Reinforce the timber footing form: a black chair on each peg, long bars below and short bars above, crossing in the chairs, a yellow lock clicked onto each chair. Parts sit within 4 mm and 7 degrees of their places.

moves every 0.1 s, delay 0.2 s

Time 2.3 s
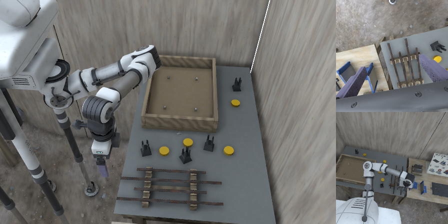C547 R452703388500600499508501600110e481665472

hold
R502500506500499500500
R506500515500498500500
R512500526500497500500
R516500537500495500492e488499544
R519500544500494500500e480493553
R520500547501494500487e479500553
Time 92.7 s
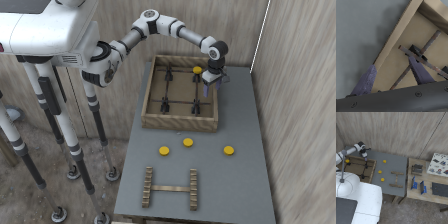C547 R553737503500600499424500435068e481679562

R513500448
R513500448
R513501449
R512502449
R512505449500500499500
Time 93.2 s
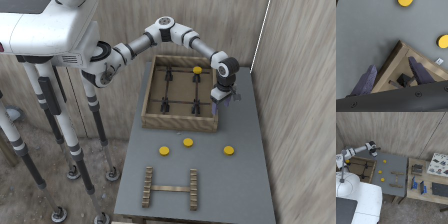C547 R559737476500600499424499435068e498679546

R512510450
R512516452
R510524458
R508530467
R505529480
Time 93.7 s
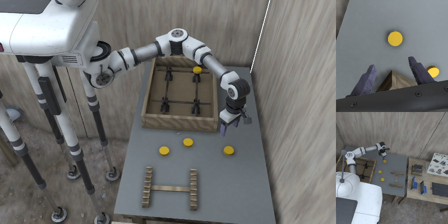C547 R565743449500600499424500435068e511681525

R502524492
R501513498
hold
hold
hold
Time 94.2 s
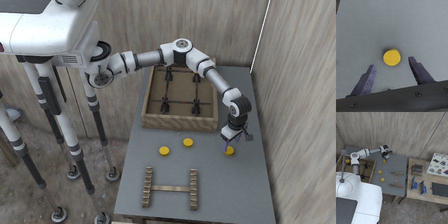C547 R567754442500600499424500435068e515687516

R500508500
R500516501
R499521500
R500521500
R500518500
R500513500
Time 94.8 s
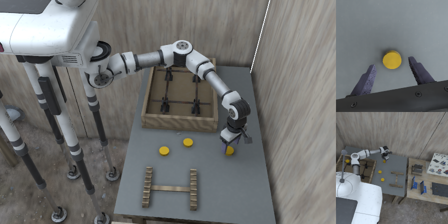C547 R567760442500600499424500435068e515690516

R499507500
hold
hold
R501500500500500500460
R501500500500500500460
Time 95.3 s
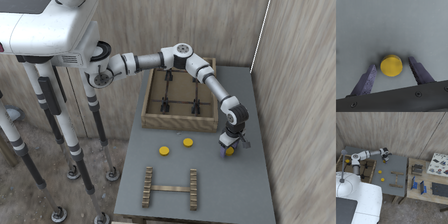C547 R567766442501600499424500435068e516693516

R500500500500500500460
hold
R500500500500500500460
R500500500500500500460
R500500500500500500490
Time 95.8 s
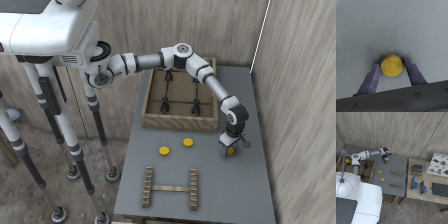C547 R567766442501600499424500435044e516693516

R500500500500500500490
R500500500500500500490
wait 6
R500490500
R500478501
R498465504
R495457507
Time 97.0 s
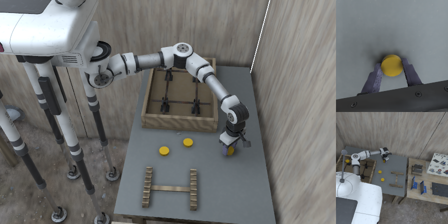C547 R567763442501600499424500435041e516692516

R491454515
R488456522
R484464530e484484531
R480472537
R477481542
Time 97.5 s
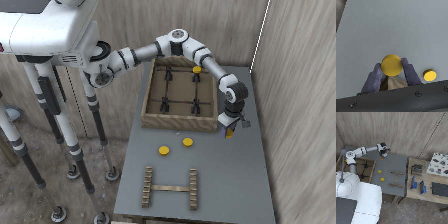C547 R563741449501600499424500435041e512681523

R475487544
R474494545
R474498545
R474500545
R474501545
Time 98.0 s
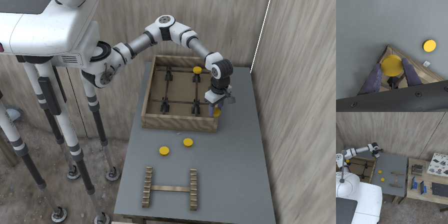C547 R550733472501600499424500435041e499676544

R475501544
R477500541
R482500532
R487500522
R494500512
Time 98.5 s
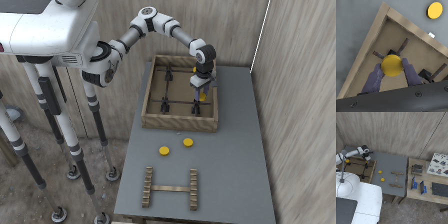C547 R537733495501600499424500435041e479676563

R498500504
hold
hold
R500510500
R500519501
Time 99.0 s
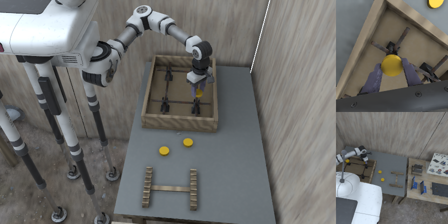C547 R535733499501600499424500435041e473676566

R500524501
R500522500
R499518500
R500514500
R500511500
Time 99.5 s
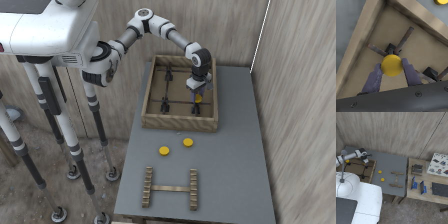C547 R535743500501600499424500435041e473680567

R500510500
R500511500
R500514500
R500517500
R500519500
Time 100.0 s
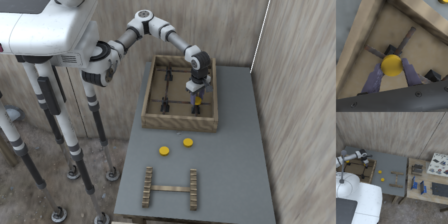C547 R535746500501600499424501435041e474682567

Re501512501
hold
hold
hold
R500509500
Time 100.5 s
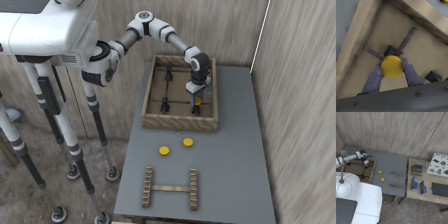C547 R535747500502600499424501435041e474684567

R500504500
R500501500
R500498500
R500497500
hold
hold
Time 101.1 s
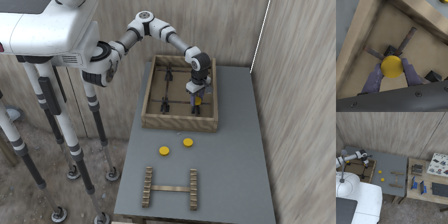C547 R535747500501600499424500435041e474684567

hold
R500501500
R500502500500500500527
R500502500
hold
hold
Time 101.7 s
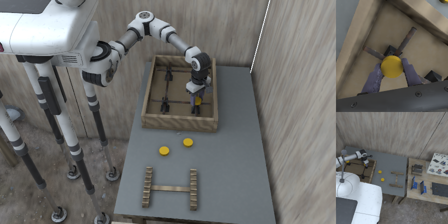C547 R535747500501600499424500435041e474683567

hold
hold
hold
hold
R500490500
R499480497
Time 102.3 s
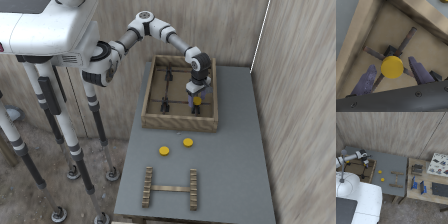C547 R535748500501600499424500435068e474684567

R496477483500502500500
R492481467500504500500
R490488456500506500500
R488494451500507500500
R488499449500507500500
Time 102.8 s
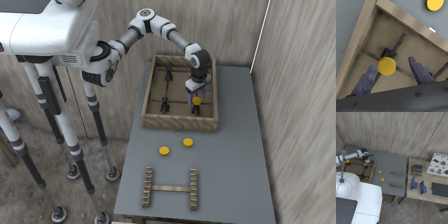C547 R533739493501600499422500437068e477679565

R488502449500507500500
R488508450500507500500
R489515453500507500500
R491526461499507500500
R493532471499506500500
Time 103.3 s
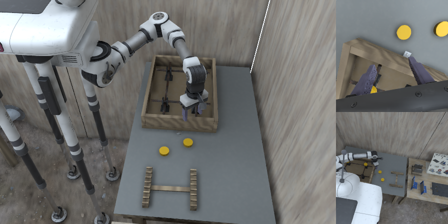C547 R527739466501600500415501448068e493676551

R496531483499505500500
R498524493500504500500
R499513498
hold
hold
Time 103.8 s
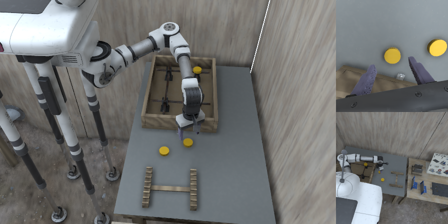C547 R523753453500600499410500457068e503683541

hold
R500508501e500508501
R500516501
R500521500
R500521500
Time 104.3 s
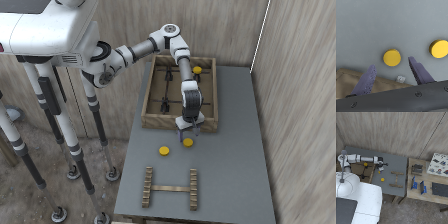C547 R523757453500600499410500457068e503685541

R500518500
R500513500
R500507500
hold
hold
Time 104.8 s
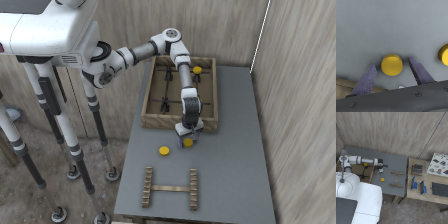C547 R523766453500600499410500457068e504690540

R500500500500500500460
R500500500500500500460
R500500500500500500460
R500500500500500500460
R500500500500500500460
R500500500500500500490
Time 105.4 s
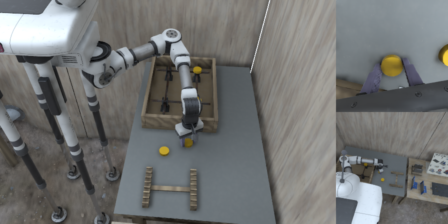C547 R523766453500600499410500457042e504690540

R500500500500500500490
R500500500500500500490
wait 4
R500490500
R500477501500499500500
R498464504500497500500
R496456507500496500500
R492453514500495500500
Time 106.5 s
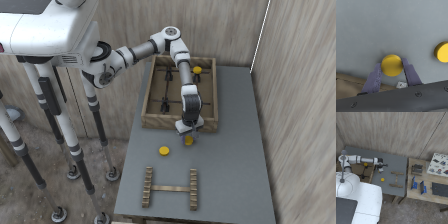C547 R523759453501600499410500456042e503688541

R489455522500494501500
R484462531500494501500
R480471539500495501500e464490533
R477483544500495500500
R476491546500494500500
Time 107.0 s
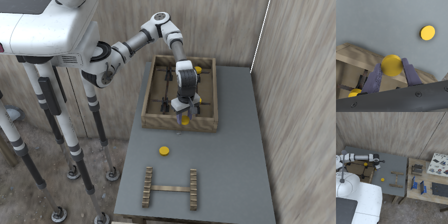C547 R517737465501600499415500448042e493675550

R475497547500494501500
R476499547501495501500
R476501546501495501500
R477500543500495500500
R482500535500496500500
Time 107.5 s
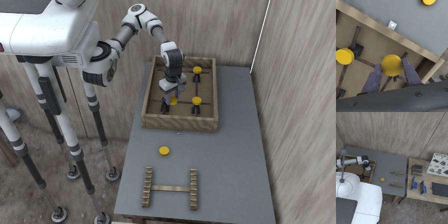C547 R505733489501600499420500440042e467676570

R488500524
R494501512501499501500
hold
R500500500
hold
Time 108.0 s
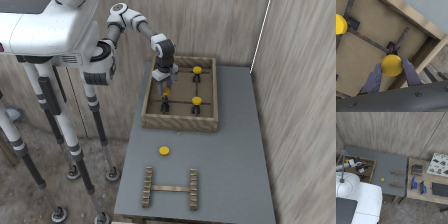C547 R498733503500600499424500436042e445679577

R500501500
R500510500
R500518500
R500522500
R500522500
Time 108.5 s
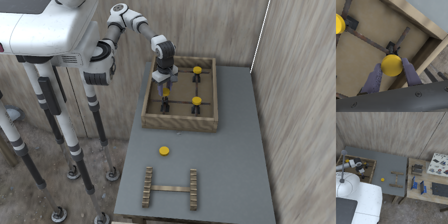C547 R498736503500600500424500436042e445679577

R500518500
R500514500e500511502
R500511500
R500510500
R500510500
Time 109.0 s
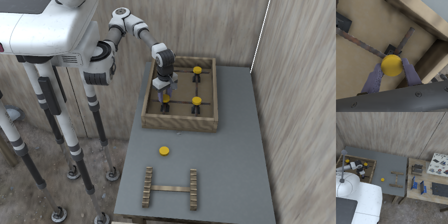C547 R498746503500600499424500436042e446685578

R500514500
R500516500
R500518500
hold
hold
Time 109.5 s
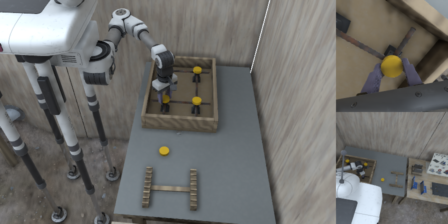C547 R497747503501600500423500436043e446686578

hold
R500507500
R500504500
R500500500
R500498500
R500497500
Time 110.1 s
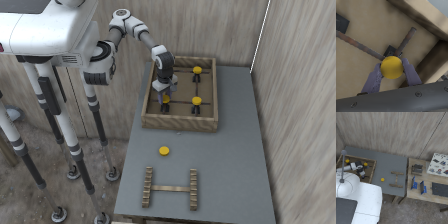C547 R498748503501600500423500436042e446686578

hold
hold
hold
R500501500
R500502500500500500526
R500502500
